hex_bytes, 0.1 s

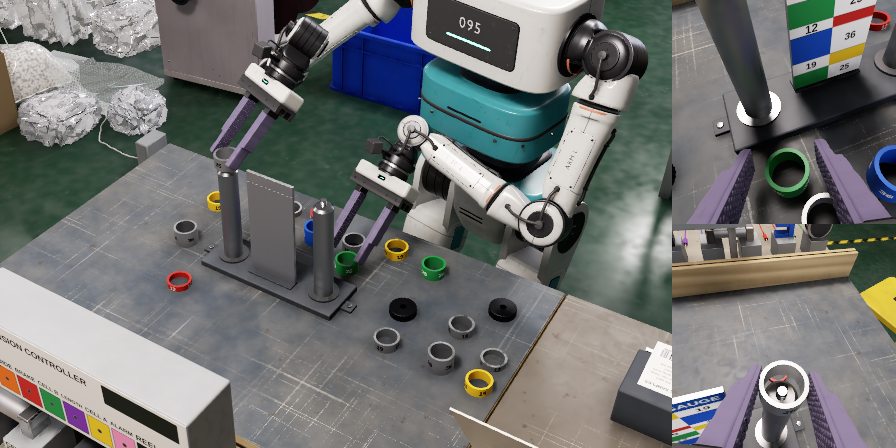R -194 939 1405, -58 71 -41, -58 0 82, 46. L 30 1138 1380, -50 71 -50, -71 0 71, 62. Base. Camera 1187, 0 62 79, 100 -1 0

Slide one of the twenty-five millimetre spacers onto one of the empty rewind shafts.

7BC802848800800800AFD800800800800800800848800800800
